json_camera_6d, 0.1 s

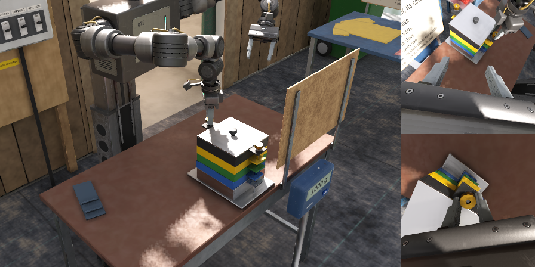R 34 -55 1572, -1 83 56, -9 -56 83, 29. L 227 -300 1635, -23 96 -16, -95 -18 26, 71. Base. Camera 1049, 1 -83 -55
{"right": {"position": [0.034, -0.055, 1.572], "rotation": [-0.996, 0.042, -0.084, -0.093, -0.557, 0.826], "gripper": 0.029}, "left": {"position": [0.227, -0.300, 1.635], "rotation": [-0.218, -0.215, -0.952, -0.949, -0.179, 0.258], "gripper": 0.071}, "base": [0.000, 0.000, 0.000]}

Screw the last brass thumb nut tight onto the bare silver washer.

{"right": {"position": [0.033, -0.055, 1.573], "rotation": [-1.000, -0.012, -0.004, 0.003, -0.558, 0.830], "gripper": 0.024}, "left": {"position": [0.226, -0.300, 1.635], "rotation": [-0.220, -0.216, -0.951, -0.949, -0.177, 0.259], "gripper": 0.071}, "base": [0.000, 0.000, 0.000]}
